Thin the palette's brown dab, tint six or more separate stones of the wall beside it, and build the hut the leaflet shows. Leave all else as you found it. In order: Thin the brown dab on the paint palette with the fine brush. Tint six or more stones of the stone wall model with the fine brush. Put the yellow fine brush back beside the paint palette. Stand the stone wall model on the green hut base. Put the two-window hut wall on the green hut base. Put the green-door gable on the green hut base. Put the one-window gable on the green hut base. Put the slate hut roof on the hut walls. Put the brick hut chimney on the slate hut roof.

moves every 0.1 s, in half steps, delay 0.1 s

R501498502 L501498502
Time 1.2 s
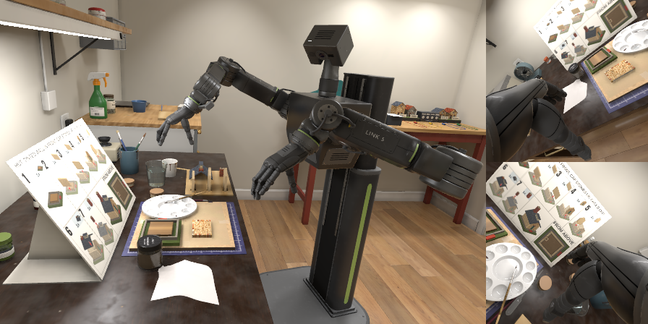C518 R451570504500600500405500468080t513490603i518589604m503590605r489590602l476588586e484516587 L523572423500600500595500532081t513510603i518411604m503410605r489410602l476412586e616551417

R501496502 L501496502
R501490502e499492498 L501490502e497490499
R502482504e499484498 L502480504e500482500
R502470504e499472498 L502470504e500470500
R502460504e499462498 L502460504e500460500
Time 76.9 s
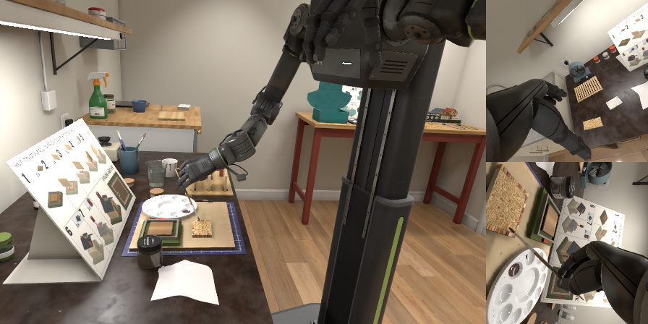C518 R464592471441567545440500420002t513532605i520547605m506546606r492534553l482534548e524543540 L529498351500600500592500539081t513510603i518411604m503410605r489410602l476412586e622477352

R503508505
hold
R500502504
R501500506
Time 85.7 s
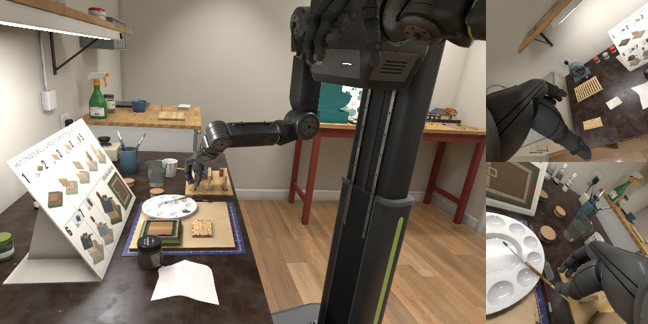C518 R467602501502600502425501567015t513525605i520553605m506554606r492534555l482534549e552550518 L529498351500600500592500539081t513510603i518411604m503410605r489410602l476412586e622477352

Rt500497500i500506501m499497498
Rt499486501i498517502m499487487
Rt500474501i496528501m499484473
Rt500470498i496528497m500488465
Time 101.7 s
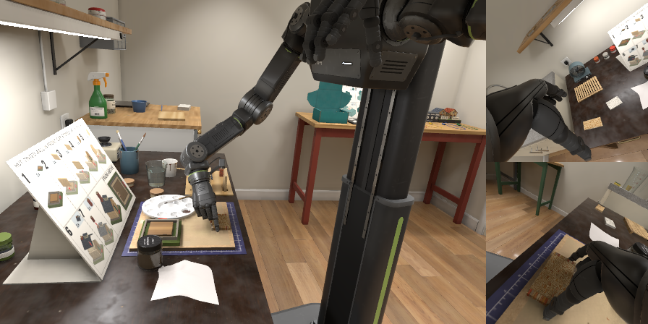C518 R488614461528596505517500401056t513491604i513584605m506537554r492534548l482534544e514541531 L529498351500600500592500539081t513510603i518411604m503410605r489410602l476412586e622477352

R499452498494500537500m500501499r500501499l500501499
R496448493492500551500
R487454484489502559500
R479466477489502564500
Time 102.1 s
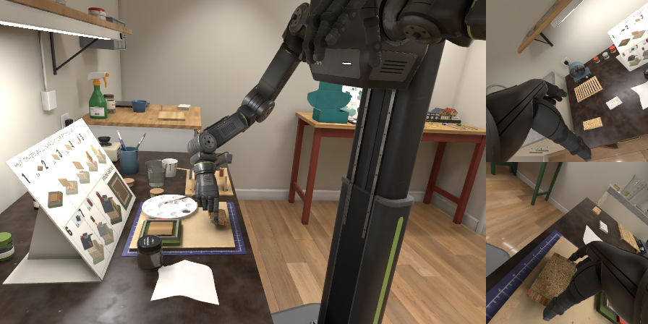C518 R487607460505600502517501401057t513491604i513584605m506538553r492535548l482535543e517540540 L529498352500600500592500539081t513510603i518411604m503410605r489410602l476412586e622477352

R473476473489502566500i500488502r499501499
R469482471489500568500
R467484470488500569500
R467486470488500569500
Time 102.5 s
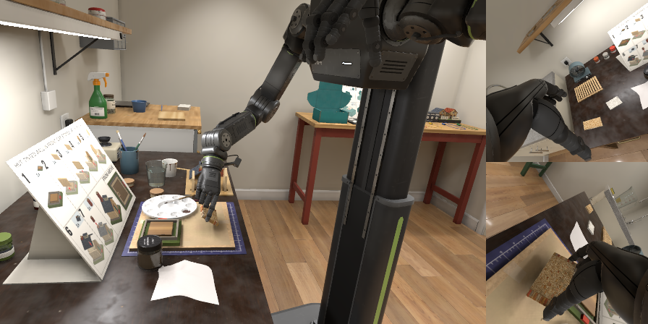C518 R480604455469595497515501401057t513491604i512584605m506538553r491536547l482535543e523542542 L529498351500600500592500539081t513510603i518411604m503410605r489410602l476412586e622477352

R468488471488500569500
R467490470490502570500
R467492470490502570500
R465492471490502570500
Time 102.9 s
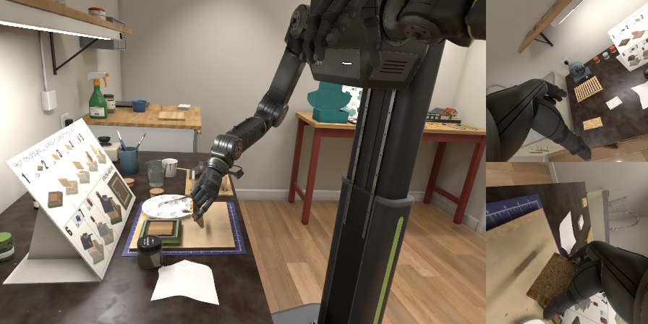C518 R474601450437577491514500401057t513491604i512584605m506538553r491536547l482535543e532546538 L529498351500600500592500539081t513510603i518411604m503410605r489410602l476412586e622477352

R466494472490502570500
R466494472490502570500
R469496473491502567500
R475502477493502557500
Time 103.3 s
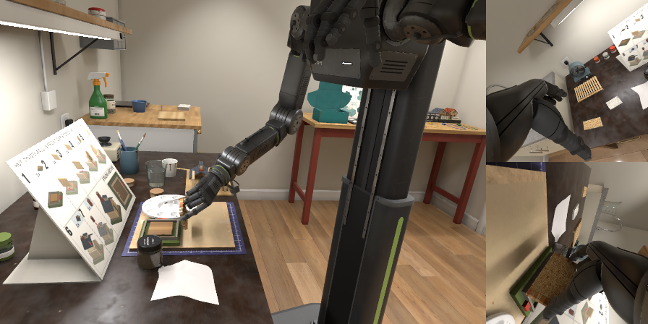C518 R467599445413548488513499401057t513491604i512584605m506538553r491536547l482535543e544550527 L529498351500600500592500539081t513510603i518411604m503410605r489410602l476412586e622477352

R483512484497500542500
R493516490497500526500
hold
Rt499512503i501488502
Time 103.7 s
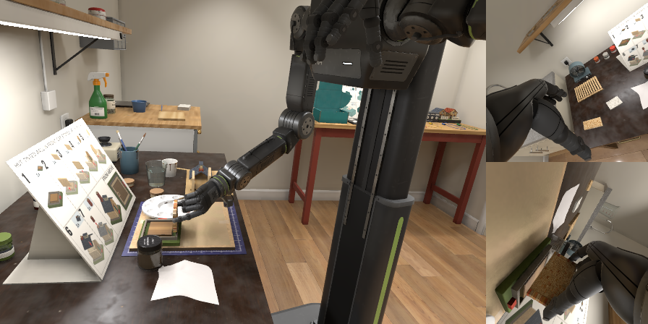C518 R464600443406531487514500401057t513491604i512584605m506538553r491536547l482535543e548550518 L529498351500600500592500539081t513510603i518411604m503410605r489410602l476412586e622477352

R501502502
hold
hold
hold
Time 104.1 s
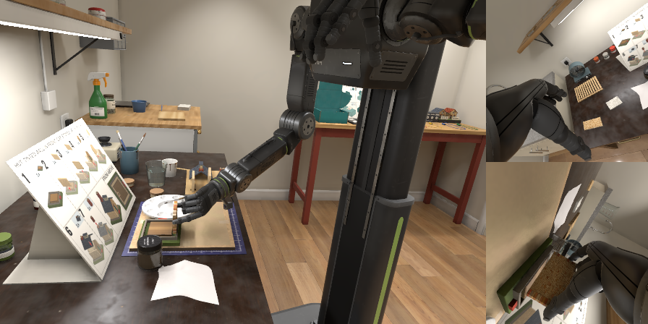C518 R464601443406530487513500401057t513491604i513584605m506538553r491536547l482535543e549550517 L529498351500600500592500539081t513510603i518411604m503410605r489410602l476412586e622477352

hold
hold
hold
hold
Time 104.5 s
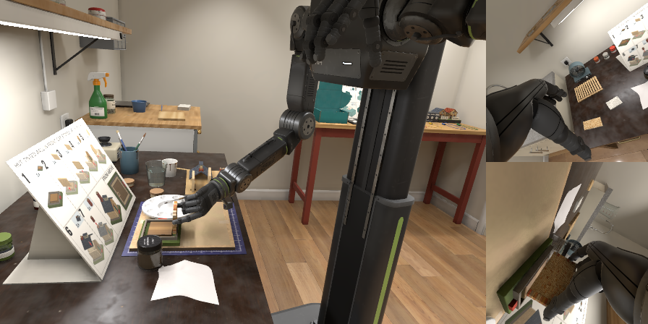C518 R464601442406530487513500401057t513491604i513584605m506538553r491536547l482535543e549550517 L529498351500600500592500539081t513510603i518411604m503410605r489410602l476412586e622477352

hold
hold
hold
hold
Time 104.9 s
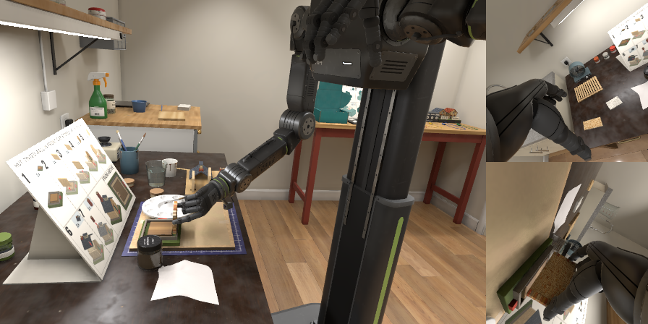C518 R464601442406530487513500401057t513491604i513584605m506538553r491536547l482535543e549550517 L529498351500600500592500539081t513510603i518411604m503410605r489410602l476412586e622477352

R501500502
R500504500500502500500
R497506499498502501500
R498510501
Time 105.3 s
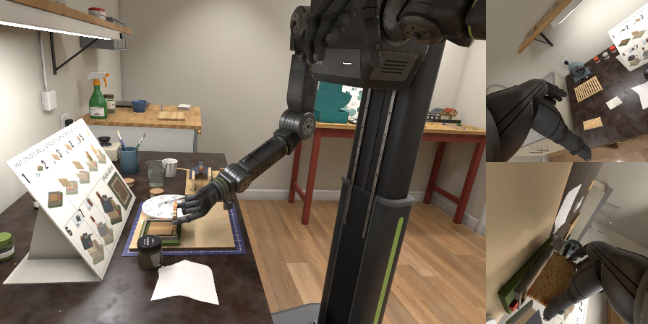C518 R464601442406530488513500401057t513491604i513584605m506538553r491536547l482535543e549550516 L529498351500600500592500539081t513510603i518411604m503410605r489410602l476412586e622477352

R498512501
R501512502
R501512502
R501514502t501512503i499488502
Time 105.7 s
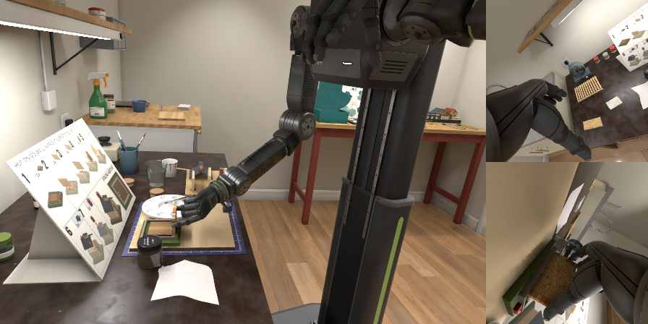C518 R464603442405530488513499401057t513491604i513584605m506538553r491536547l482535543e548550514 L529498351500600500592500539081t513510603i518411604m503410605r489410602l476412586e622477352

R501512502
hold
R502504504
hold
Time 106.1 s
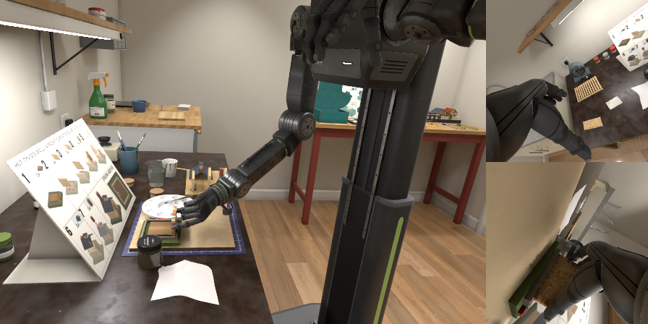C518 R464605442405530488513499401057t512491604i512584605m506538553r491536547l482535543e548550513 L529498351500600500592500539081t513510603i518411604m503410605r489410602l476412586e622477352

hold
hold
hold
hold
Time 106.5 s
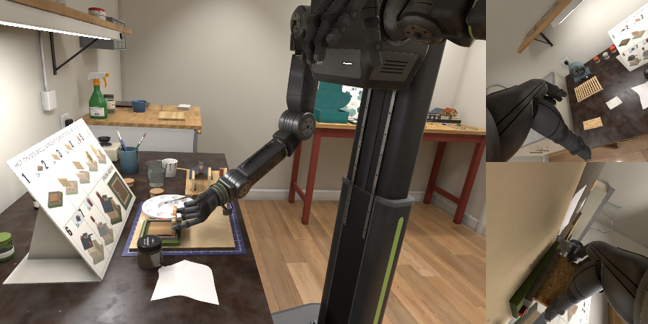C518 R464605442405530488513499401057t511491604i511584605m506538553r491536547l482535543e548550513 L529498351500600500592500539081t513510603i518411604m503410605r489410602l476412586e622477352

hold
hold
R501502502t503511503i501489502
Rt501505501i500495501
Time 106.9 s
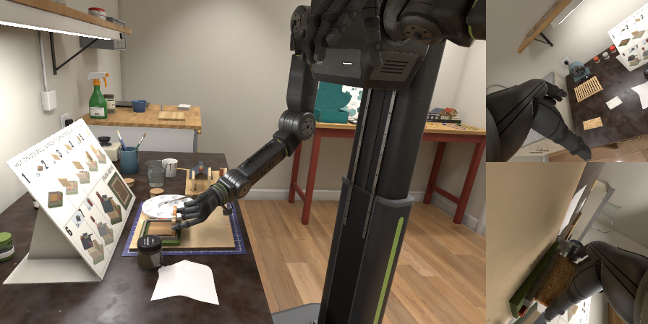C518 R464605442405530488513499401057t511491604i511584605m506538553r491536547l482535543e548550513 L529498351500600500592500539081t513510603i518411604m503410605r489410602l476412586e622477352

Rt500499500i500501500
hold
Rt500499500i500501500
Ri500501500
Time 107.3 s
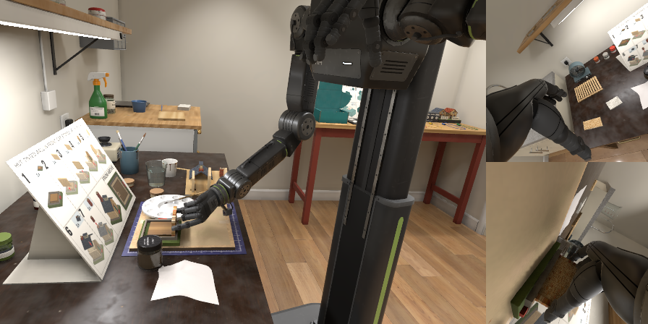C518 R464605442405530488513499401060t511490603i511587604m506538553r491536547l482535543e548550513 L529498351500600500592500539081t513510603i518411604m503410605r489410602l476412586e622477352

Ri500502500
hold
hold
hold
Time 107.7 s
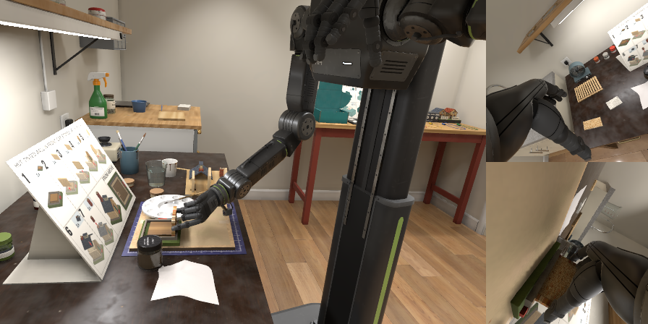C518 R464605442405530488513499401060t511489603i511587604m506538553r491536547l482535543e548550513 L529498351500600500592500539081t513510603i518411604m503410605r489410602l476412586e622477352

R516488505
R530472507i500502499
R535446507
R534422510500498500500t502507501i502497501m500499510r500498509l500498507
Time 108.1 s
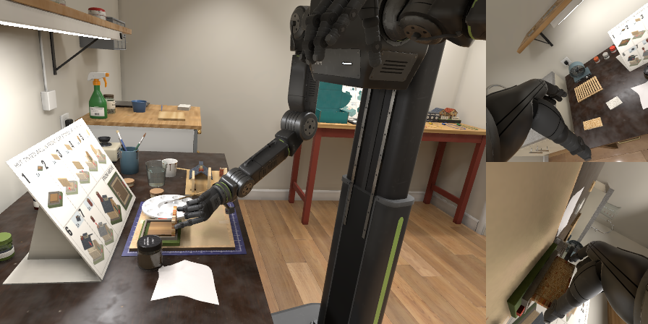C518 R467602443406530488512499401060t511490603i511586605m506538553r491536547l482535543e552550516 L529498351500600500592500539081t513510603i518411604m503410605r489410602l476412586e622477352

R540414527509488500500t501512502i501492501
R556422548520476499500t501515501i501489500
R580446574533460499500t500512500
R602470596541446497500t500510499e421436708
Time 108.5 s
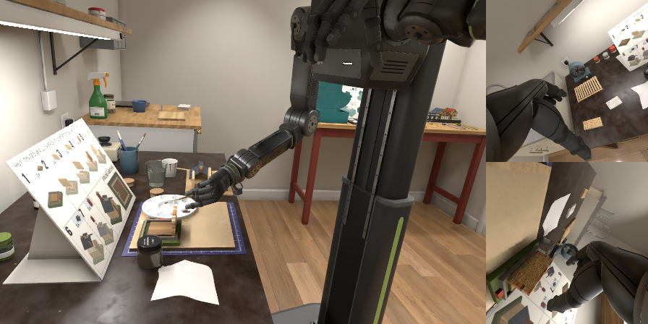C518 R475590448407532481522508403037t512505605i513573606m505537562r491534556l482533550e551548535 L529498351500600500592500539081t513510603i518411604m503410605r489410602l476412586e622477352

R609486613548436494500t500511500i500494499e384404706
R604496622553432489500t500512500i500489500
R585498628556432483500t500510500i500488500
R562500632559436479500t500508500i500489500
